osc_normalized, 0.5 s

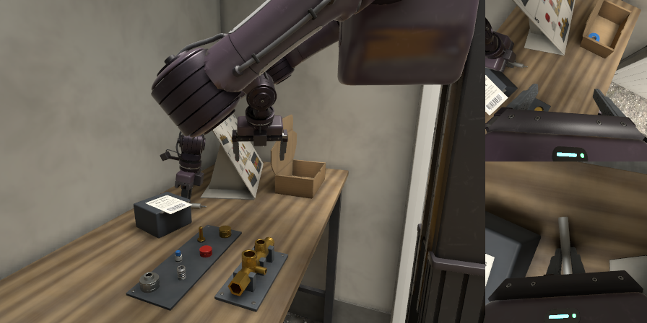R 602 -168 856, 18 2 -98, 14 -99 0, 17. L 339 -125 1047, 15 -49 -86, -96 -29 0, 110. Base. Camera 113 692 1276, 31 -91 -28, -95 -31 -2

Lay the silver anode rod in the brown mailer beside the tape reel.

[-0.257, -0.003, 0.305, 0.001, -0.001, 0.134, 1.00, 0.002, 0.002, 0.000, 0.000, 0.000, 0.000, -1.00, 0.000, 0.000, 0.000]
